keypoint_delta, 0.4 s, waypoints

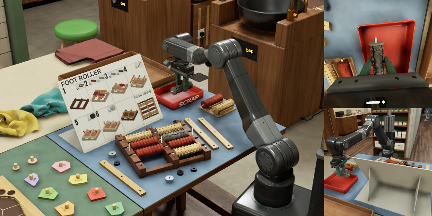R 86 1097 2183, 0 100 0, -66 0 75, 37. Base. Camera 1168, 0 48 88, 100 1 0

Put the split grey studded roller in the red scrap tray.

R500544495509500490488500511 B500500500
